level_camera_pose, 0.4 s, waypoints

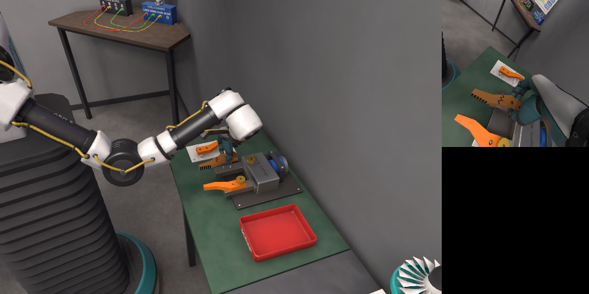R 26 643 717, 0 100 0, -24 0 97, 23, tips 15 27 124, 24 65 125, 7 65 125, -10 41 58, -21 40 53. Base. Camera 751, 1 65 76, 100 -1 0
R506661429500600500476500597023t500500500i500500500m500500500r500500500l500500500 B500500500

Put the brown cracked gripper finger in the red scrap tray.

R512659417500600500538501592008t502520494i498490497m499491496r499501499l500501498
